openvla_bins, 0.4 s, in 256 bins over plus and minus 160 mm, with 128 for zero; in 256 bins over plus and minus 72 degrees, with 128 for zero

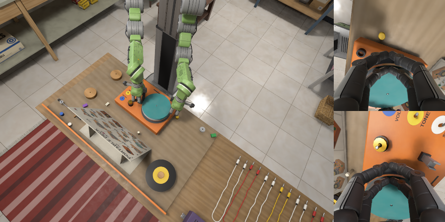R -170 -69 1111, -5 52 85, 32 -80 51, 0, tips 19 -8 146, 18 5 146, -18 7 146, -18 -6 146. L 42 2 1101, -21 47 86, -28 81 -51, 0, tips 18 5 146, 18 -8 146, -18 -7 145, -18 6 145. Base. Camera 1114, 10 -43 -90

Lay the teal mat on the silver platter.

128 129 129 128 128 128 0 128 128 128 128 128 128 128 128 128 128 128 128 127 128 129 128 128 128 0 128 128 128 128 128 128 128 128 128 128 128 128 128 128 128
